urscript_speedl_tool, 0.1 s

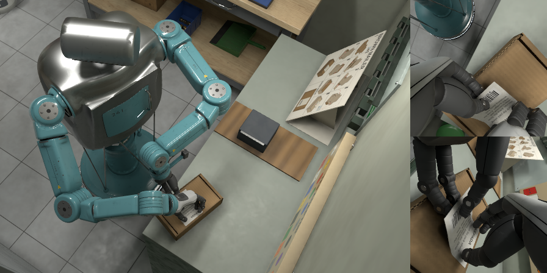R 52 1282 388, 27 93 -26, 75 -4 66, 40, tips 14 19 124, 21 74 125, 4 75 125. L 12 1272 433, 54 57 -62, 35 -82 -45, 0, tips 15 -41 124, 21 -53 125, 4 -53 125. Base. Camera 2209, 7 88 47, 100 -8 0

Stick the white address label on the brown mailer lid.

speedl(in_tool([0.000, 0.002, 0.020, 0.00, 0.00, 0.00]), a=5) # right
rq_move(149) # right
set_thumb([0.000, 0.000, 0.000]) # right
set_index([0.000, 0.000, 0.000]) # right
set_middle([0.000, 0.000, 0.000]) # right
speedl(in_tool([0.000, 0.000, 0.000, 0.00, 0.00, 0.00]), a=5) # left
rq_move(254) # left
set_thumb([0.000, 0.000, 0.000]) # left
set_index([0.000, 0.000, 0.000]) # left
set_middle([0.000, 0.000, 0.000]) # left
set_base([0.000, 0.000, 0.00])
